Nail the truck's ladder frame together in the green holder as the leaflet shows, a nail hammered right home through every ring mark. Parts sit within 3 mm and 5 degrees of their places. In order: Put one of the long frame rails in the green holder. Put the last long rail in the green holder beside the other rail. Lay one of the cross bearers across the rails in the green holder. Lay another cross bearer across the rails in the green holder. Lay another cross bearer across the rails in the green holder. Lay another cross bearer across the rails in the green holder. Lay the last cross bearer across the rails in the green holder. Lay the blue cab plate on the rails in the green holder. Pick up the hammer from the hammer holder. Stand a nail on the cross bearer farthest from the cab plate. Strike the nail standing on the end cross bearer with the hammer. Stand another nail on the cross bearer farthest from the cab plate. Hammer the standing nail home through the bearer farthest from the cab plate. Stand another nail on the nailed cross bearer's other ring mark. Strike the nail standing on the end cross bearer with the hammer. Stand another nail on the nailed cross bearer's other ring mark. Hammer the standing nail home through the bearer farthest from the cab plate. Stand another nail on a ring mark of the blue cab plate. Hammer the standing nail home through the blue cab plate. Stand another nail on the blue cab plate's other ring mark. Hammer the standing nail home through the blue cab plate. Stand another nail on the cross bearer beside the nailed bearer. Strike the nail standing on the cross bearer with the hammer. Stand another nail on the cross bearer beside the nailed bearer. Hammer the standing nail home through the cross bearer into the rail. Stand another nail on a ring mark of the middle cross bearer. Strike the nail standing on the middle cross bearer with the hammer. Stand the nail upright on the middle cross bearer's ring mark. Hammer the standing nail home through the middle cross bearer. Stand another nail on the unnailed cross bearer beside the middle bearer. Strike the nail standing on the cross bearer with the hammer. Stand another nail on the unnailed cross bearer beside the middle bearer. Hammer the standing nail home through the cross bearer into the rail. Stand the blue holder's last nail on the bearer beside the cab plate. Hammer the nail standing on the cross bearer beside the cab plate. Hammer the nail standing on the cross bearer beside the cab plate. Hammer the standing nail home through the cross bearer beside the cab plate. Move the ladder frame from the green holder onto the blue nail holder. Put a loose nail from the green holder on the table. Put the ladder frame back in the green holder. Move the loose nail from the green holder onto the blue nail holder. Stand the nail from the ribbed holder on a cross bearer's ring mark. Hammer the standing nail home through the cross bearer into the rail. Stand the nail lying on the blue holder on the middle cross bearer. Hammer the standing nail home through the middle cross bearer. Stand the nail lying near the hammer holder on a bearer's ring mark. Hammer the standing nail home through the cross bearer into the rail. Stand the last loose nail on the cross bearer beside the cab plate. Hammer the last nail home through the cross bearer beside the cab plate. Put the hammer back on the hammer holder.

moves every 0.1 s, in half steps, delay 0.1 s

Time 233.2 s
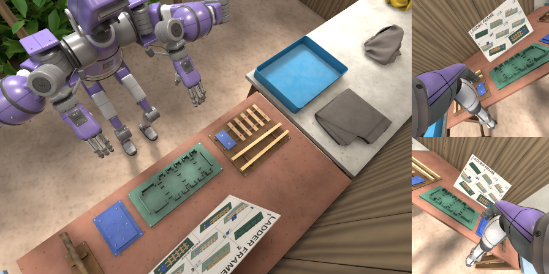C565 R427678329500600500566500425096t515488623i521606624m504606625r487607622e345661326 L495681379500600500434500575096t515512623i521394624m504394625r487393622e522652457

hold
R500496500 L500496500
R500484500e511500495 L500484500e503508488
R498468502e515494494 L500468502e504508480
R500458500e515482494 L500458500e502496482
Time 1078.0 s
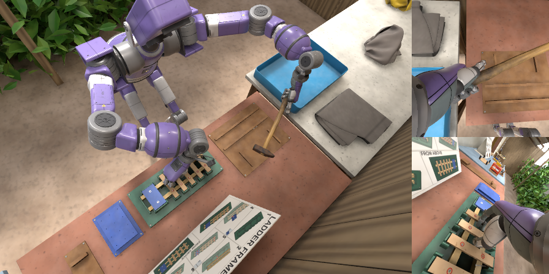C565 R488730311499600500424500436026t515525625i524568625m506565624r490540566e436663328 L593715398429570501437435542000t564403579i522462563m505459552r488459547e569671469

Rt500504500i500498500m500500501
R498504500500500498500t500506500i500496500m500497501
Rt500506500i500496500
Rt500505500i500496500m500497501
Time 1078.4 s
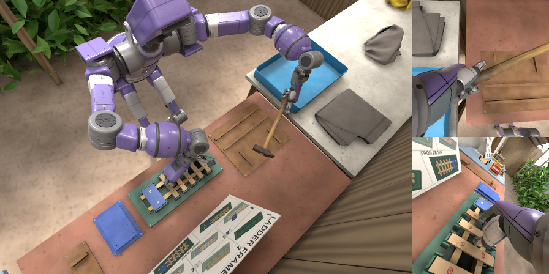C565 R488731310499600500423500436019t515529625i524565625m506563625r490540566e436663328 L593715398429570501437435542000t564403579i522462563m505459552r488459547e569671469

Rt500501499i500496500m500496500
Rt500500499i500496500m500495500
Ri500495500m500495500
Ri500495500m500501500
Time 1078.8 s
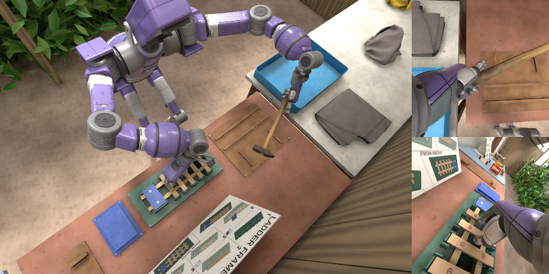C565 R488731310500600500423500436016t515529624i524561625m506560626r490540566e436663328 L593715398429570501437435542000t564403579i522462563m505459552r488459547e569671469

Ri500499500m500499500
Rt501508498i499498499m500496498r500500499
Rt501514496i499495497m500493497r500500497
Rt502518495i499492497m499491496
Rr500500497
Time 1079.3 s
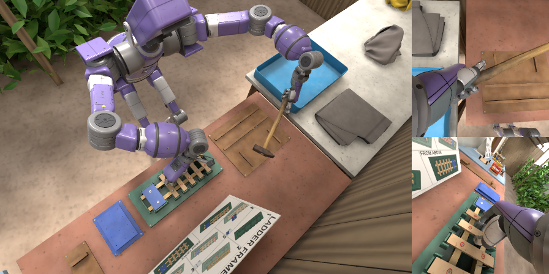C565 R488731310500600500423500436013t515531624i524559625m507559625r490540564e436663328 L593715398429570501437435542000t564403579i522462563m505459552r488459547e569671469

Rr500500497
hold
Rr500500497
hold
Rt501516495r500501497
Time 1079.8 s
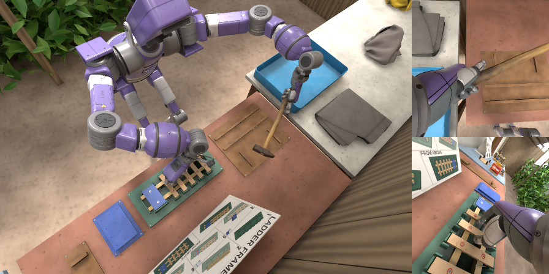C565 R488731310500600500424500436013t515531624i524559625m506559625r490540560e436663328 L593715398429570501437435542000t564403579i522462563m505459552r488459547e569671469

hold
hold
R500500500i498492497r500501498e500492502
R500496500
R500492500
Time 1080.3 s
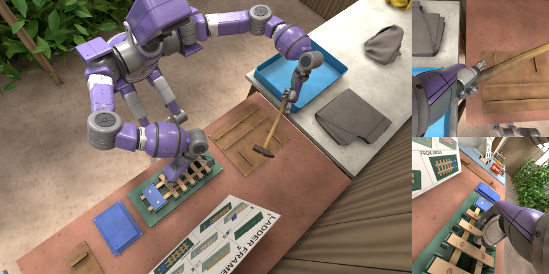C565 R488731310500600500424500435013t515531624i524559625m506559625r490542557e436662328 L593715398429570501437435542000t564403579i522462563m505459552r488459547e569670469

R498488500r500501499
R500486500
R500488500
R500488500
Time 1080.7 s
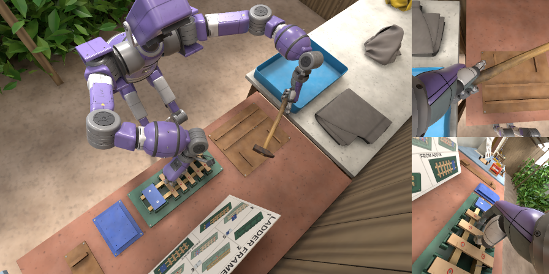C565 R488728310500600500424500436013t515531624i523559625m506559625r490543556e436661328 L593715398429570501437435542000t564403579i522462563m505459552r488459547e569670469

R500486500
hold
hold
hold
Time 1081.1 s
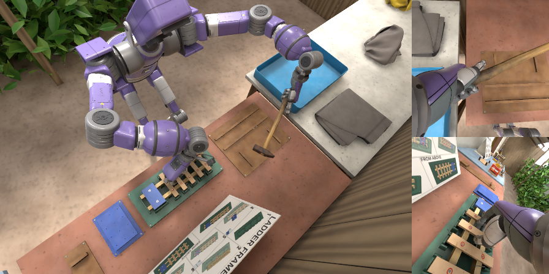C565 R488727310500600500424500436013t515531624i523559625m506559625r490543556e435661329 L593715398429570501437435542000t564403579i522462563m505459552r488459547e569670469

hold
hold
R498480500
R496464498500498500500
R487466491500490500500
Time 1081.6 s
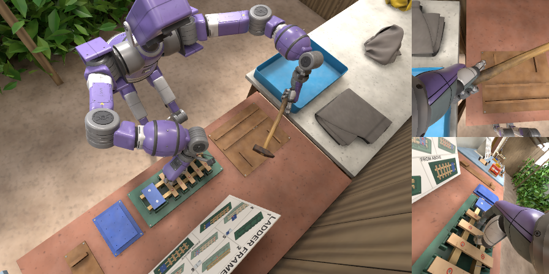C565 R488724310500600500424500435013t515531624i523559625m506559625r490543556e434659329 L593715398429570501437435542000t564403579i522462563m505459552r488459547e569670469

R478482483500480500500
R470492477500474500500
R465496474500470500500
R463498472500470500500e438496495
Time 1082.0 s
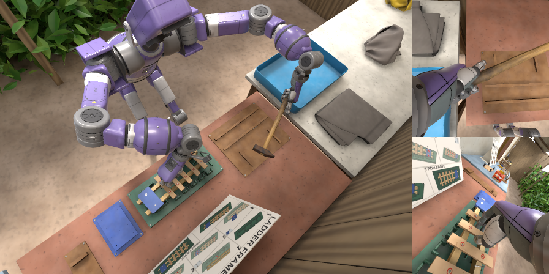C565 R483721306500600501434500425013t515531624i523559625m506559625r490543556e425658327 L593715398429570501437435542000t564403579i522462563m505459552r488459547e569670469

R461498470500470500500e436498497
R461500472500468500500e438500499
R463500472500468500500e437502501
R463500472500470500500
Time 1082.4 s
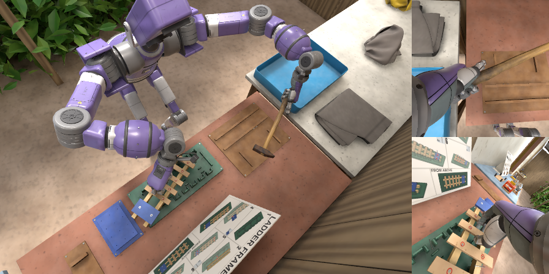C565 R475721300500600501454501411013t515531624i523559625m506559625r490543556e411658327 L593715398429570501437435542000t564403579i522462563m505459552r488459547e569671469

R463498470500470500500
R463498472500468500500e433530503
R463498472500468500500e429540504
R461500470498470500500e431538509
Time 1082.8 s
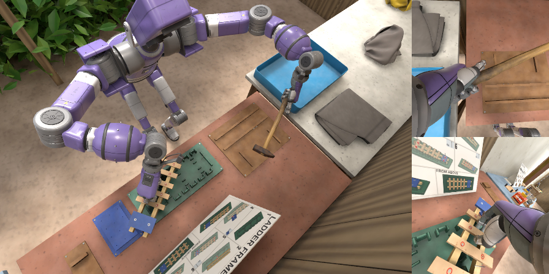C565 R467721293499600501476501403013t515531624i523559625m506559625r490543556e397663328 L593715398429570501437435542000t564403579i522462563m505459552r488459547e569671469

R463500470498470498500
R463498472500470498500
R461498472500468500500
R461498470500468500500
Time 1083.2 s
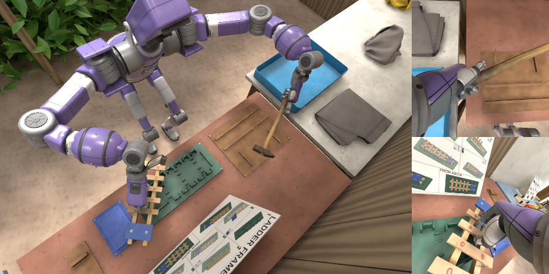C565 R459721286500600501499501400013t515531624i523559625m506559625r490543556e384668331 L593715398429570501437435542000t564403579i522462563m505459552r488459547e569670469

R463500470500470500500
R463500472500470500500
R463498472500468498500
R461498470500468498500
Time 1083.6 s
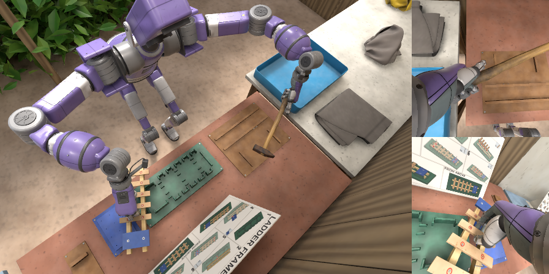C565 R451721280500600501522501403013t515531624i523559625m506559625r490543556e375672335 L593715398429570501437435542000t564403579i522462563m505459552r488459547e569670469

R463500470500468500500
R463500472500468500500
R463498472498470500500
R461498470498470500500
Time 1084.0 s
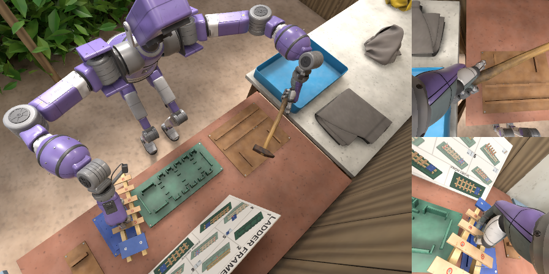C565 R443721274500600501545501411013t515531624i523559625m506559625r490543556e369675338 L593715398429570501437435542000t564403579i522462563m505459552r488459547e569670469

R465502472500470500500
R468512476500474500500
R476520481498480500500
R487528491
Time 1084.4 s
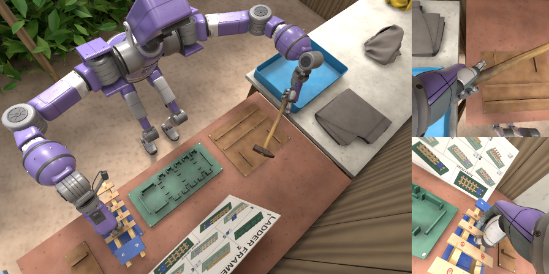C565 R436723268500600501562501421013t515531624i523559625m506559625r490543556e368677339 L593715398429570501437435542000t564403579i522462563m505459552r488459547e569670469

R494532497500496500500t500516495
R498522500
hold
hold
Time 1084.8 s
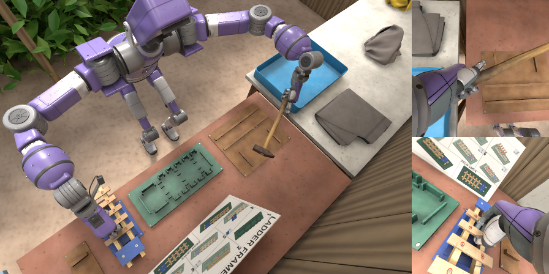C565 R435728267500600500564500424013t514531624i523559625m506559625r490543556e368678339 L593715398429570501437435542000t564403579i522462563m505459552r488459547e569670469

hold
hold
hold
hold
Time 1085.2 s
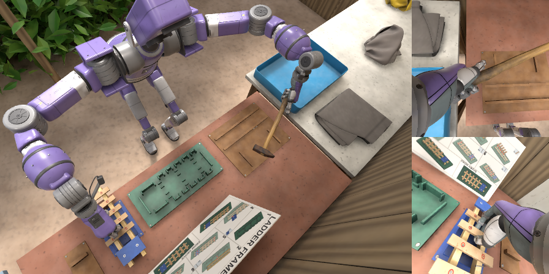C565 R435728267500600500564500423013t514531624i523559625m506559625r490543556e368678339 L593715398429570501437435542000t564403579i522462563m505459552r488459547e569670469

hold
hold
R500502500
R500504500
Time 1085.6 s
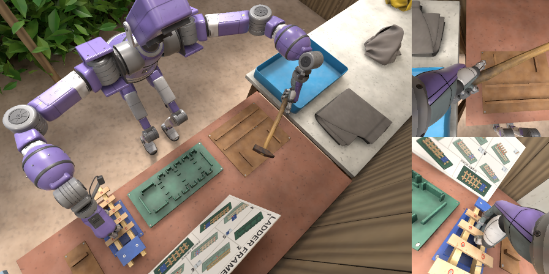C565 R435728267500600500564500423013t514531624i523559625m506559625r490543556e368678339 L593715398429570501437435542000t564403579i522462563m505459552r488459547e569670469

R500506500
R500504502
R500504502
R500504500
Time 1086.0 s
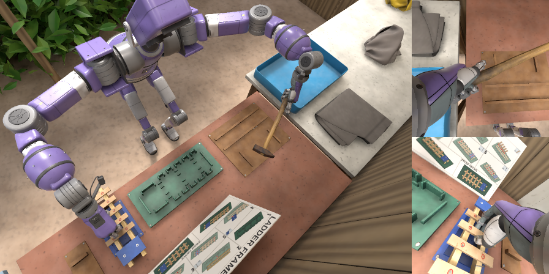C565 R435729267500600500564500423013t514531624i523559625m506559625r490543556e368678339 L593715398429570501437435542000t564403579i522462563m505459552r488459547e569670469

R500502500
hold
hold
Rt501512497i499494498m500493497
R500500500t500504499i500498499m500498499
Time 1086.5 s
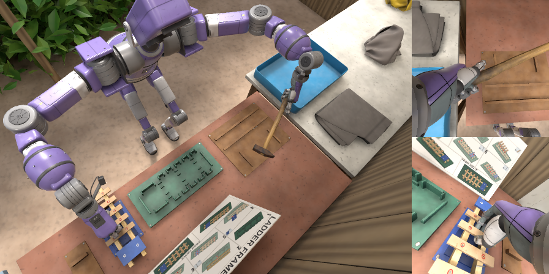C565 R435730267500600500564500423013t514531624i523559625m506559625r490543556e368678339 L593715398429570501437435542000t564403579i522462563m505459552r488459547e569670469

Rt500499500i500501500m500501500
Rt500499500i500502500
Rt500499500i500502500m500502500
Rt500498500i500502500m500503500
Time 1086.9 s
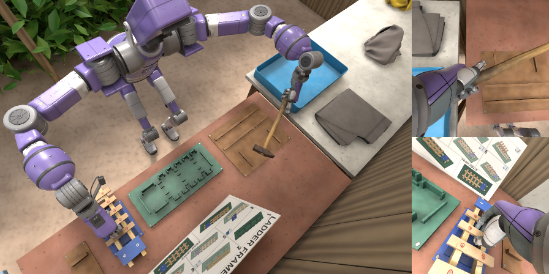C565 R435730267500600500564500423017t514529624i523561625m506560625r490543556e368678339 L593715398429570501437435542000t564403579i522462563m505459552r488459547e569670469

Rt500495500i500506500m500507500r500499502
Rt501496500m500509500r500499505
Rt501499500i500505500m500508500r500499505
Rm500506500r500499506
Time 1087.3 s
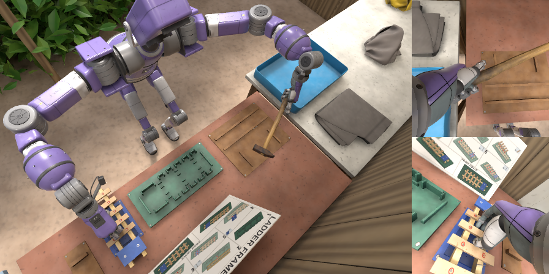C565 R435730267500600500564500423027t514525624i523567625m506568625r490542560e368678339 L593715398429570501437435542000t564403579i522462563m505459552r488459547e569670469

R500498500m501504500r500499505
R498486502r500499504
R496470502
R485458506m500498500r500500501
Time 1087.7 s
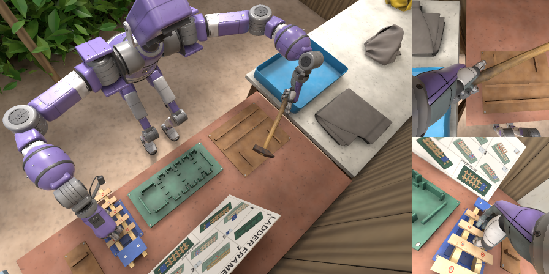C565 R434727267500600500564500423029t515526624i523568625m507572625r490540565e367678339 L593715398429570501437435542000t564403579i522462563m505459552r488459547e569670469

R477454510m500497500r500500501
R477458510
R483466508m500498500
R491484505
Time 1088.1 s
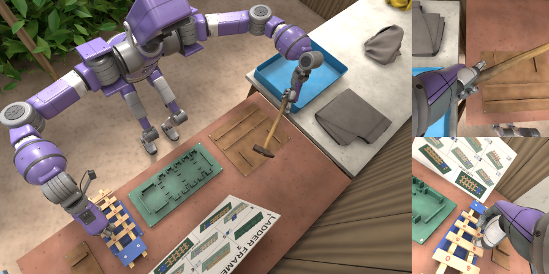C565 R430718269500600500564500423027t515526624i523568625m507569625r490540566e364678342 L593715398429570501437435542000t564403579i522462563m505459552r488459547e569670469

hold
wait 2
Rt500496501i500506502m499496498
Rt500485502i498518503m498484487
Rt500472501i495529501m499477469
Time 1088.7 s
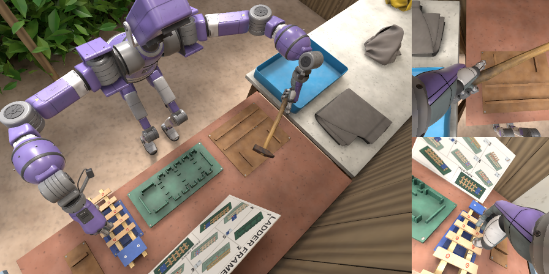C565 R430717269500600500564500423032t515521625i523575627m505562621r490540566e364678342 L593715398429570501437435542000t564403579i522462563m505459552r488459547e569670469

Rt501470499i495528498m500482458
Rt500476497i494520496m501492465
Rm501498484
Ri497504498m501499494
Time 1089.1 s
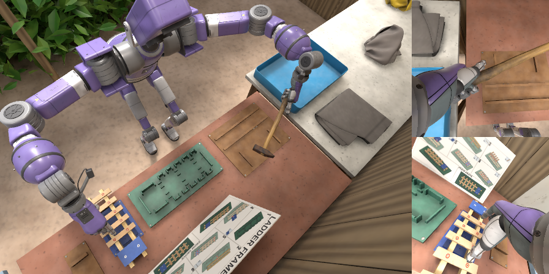C565 R430718269500600500564500423069t515490624i516604624m506543577r490540566e364678342 L593715398429570501437435542000t564403579i522462563m505459552r488459547e569670469

Rm500500497
hold
hold
R496498500500508500500t500510502i500489502
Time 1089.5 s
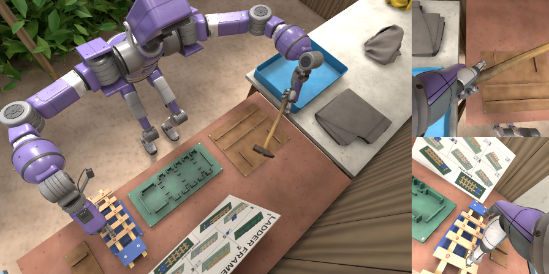C565 R430718269500600500564500423071t515488623i515606623m506543574r490540566e364678342 L593715398429570501437435542000t564403579i522462563m505459552r488459547e569670469

R494498499500518500500t501515501i500483502
R492498501500528500500t501515501i500483501
R490500501500532500500t500511500i500487500
R488500499500534500500t500511500i500488500
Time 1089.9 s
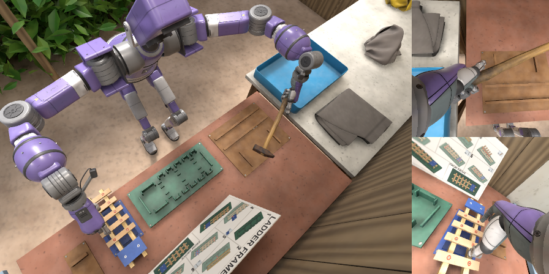C565 R428717269500600500549500413045t515504624i515586625m506543574r490540566e363678343 L593715398429570501437435542000t564403579i522462563m505459552r488459547e569670469

R488500501500536500500t500513500i500487500
R490500501500536500500t500512500i500489500
R490500501500536500500t500510500i500495500
R490500501500536500500t500499500
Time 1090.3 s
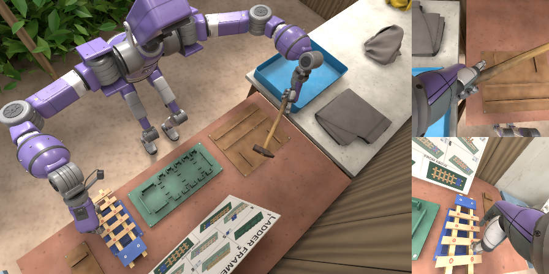C565 R426717269500600500524500403025t515518625i515573625m506543574r490540566e363678343 L593715398429570501437435542000t564403579i522462563m505459552r488459547e569670469

R490500499500536502500t500504499i500492499m500500499r500500499
R490500499500534502500t500502500i500498500m501500500r500500501
R490498501500534500500t500505499i500497499r500500499
R490498501500536500500t500511498i501492498m500500498r500500498
